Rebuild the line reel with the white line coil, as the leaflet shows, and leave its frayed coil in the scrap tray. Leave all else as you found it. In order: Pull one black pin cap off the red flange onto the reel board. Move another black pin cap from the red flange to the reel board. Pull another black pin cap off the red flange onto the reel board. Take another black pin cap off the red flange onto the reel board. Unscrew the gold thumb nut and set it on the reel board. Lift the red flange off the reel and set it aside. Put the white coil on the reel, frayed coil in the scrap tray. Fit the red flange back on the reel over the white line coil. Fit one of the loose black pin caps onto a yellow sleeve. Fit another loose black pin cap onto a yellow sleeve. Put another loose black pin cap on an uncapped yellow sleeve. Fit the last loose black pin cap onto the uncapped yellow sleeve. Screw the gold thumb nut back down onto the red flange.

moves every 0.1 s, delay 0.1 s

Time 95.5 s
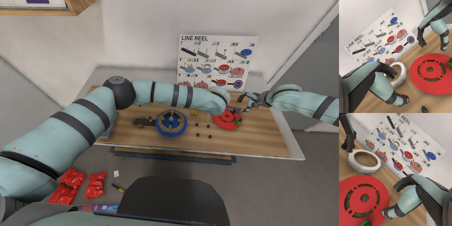C556 R588624344486599500500500600055t513507605i518575606m504573605e629553259 L547618336516599500484503401054t512493604i518425605m504428605e465564309

R460498510500500496500i500496500m500496500 L452498486501518504500i500506500m500504500
R461498510500500496500i500496500 L453499486500517504500i500502500m500501500
R461498510500500496500 L453499486500517504500t501492500i500505500m500502500
R461498510501500496500t500503500i500499500m500498500 L452499485501518504500t500498500i500502500
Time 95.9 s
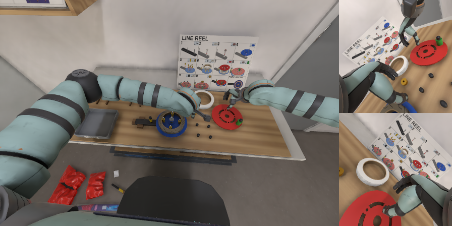C556 R571624349492600500500501600046t513510605i517570606m504568605e622559270 L527617330510599499458503410046t512489604i517431605m504431605e441561313

R461499510501499496500t500509499i500496499m500497499 L451499485501518504500t501493500i500506500m500504500
R462499510500499496500t499500500i500499500m499500500 L452499485500517504500t500503500i500499500m499500500
R467502509500500497500t500498500m500501500 L454499487501516504500e456484487
R473507507501500497500 L458500488501514504500
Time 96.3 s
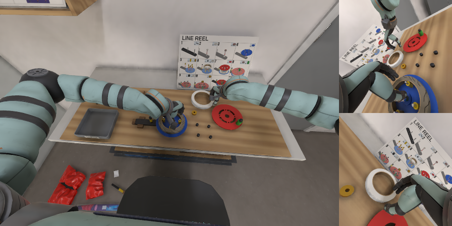C556 R555624354498600499500501600040t513514604i517567605m503566605e612563281 L506617324505600499435503424039t513486604i517434605m503433605e418558309

R483512503 L465504489500513503500
R492516501t500499500e489508505 L473508491500511503500
R497515500e493507503 L485511494500506502500
R500511499 L495513497
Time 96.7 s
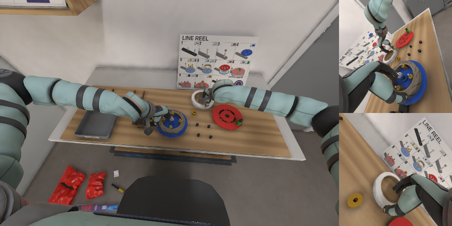C556 R548631356500600500500500600044t513512605i517568606m504567605e605568286 L492620320500600501423501437044t513489604i517432605m503432605e404553303

R501506498 L499509499
R500500499500500500500
hold
hold
